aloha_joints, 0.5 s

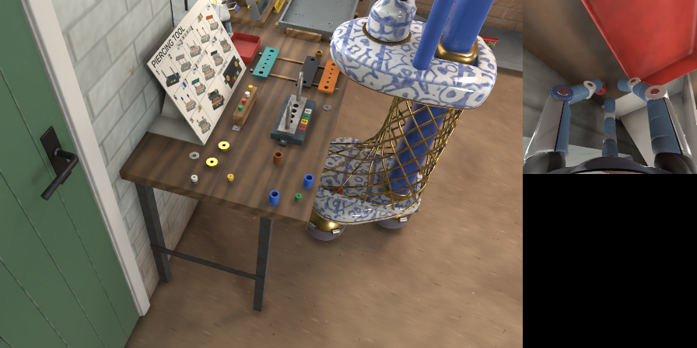R joints 16 72 26 60 -14 55 -118, 651 24 799, -4 24 -97, -49 84 23, 27, tips 0 -21 147, 19 11 147, -19 11 147. Torso joints 572. Base. Camera 110 1395 1745, 16 -64 -75, -96 -29 5
[0.281, 1.257, 0.458, 1.043, -0.240, 0.960, -2.062, 0.19, 0.000, -0.021, 0.147, 0.019, 0.011, 0.147, -0.019, 0.011, 0.147, 0.572, 0.000, 0.000, 0.000]

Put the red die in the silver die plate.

[0.264, 1.295, 0.458, 0.962, -0.241, 0.998, -2.070, 0.20, 0.000, -0.022, 0.147, 0.020, 0.010, 0.147, -0.019, 0.011, 0.146, 0.572, 0.000, 0.000, 0.000]
